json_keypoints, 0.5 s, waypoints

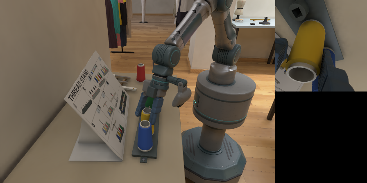R 419 576 90, 17 32 -93, -80 60 6, 55. Base. Camera 378 1143 558, 14 -85 -51, -99 -15 -2
{"arm": {"points": [399.6, 537.1, 202.0, 449.5, 553.0, 87.6, 389.5, 598.0, 92.4]}, "base": [0.0, 0.0, 0.000]}

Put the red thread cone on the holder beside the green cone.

{"arm": {"points": [387.6, 512.3, 261.3, 437.6, 528.3, 147.0, 377.6, 573.3, 151.7]}, "base": [-0.1, -0.3, 0.000]}
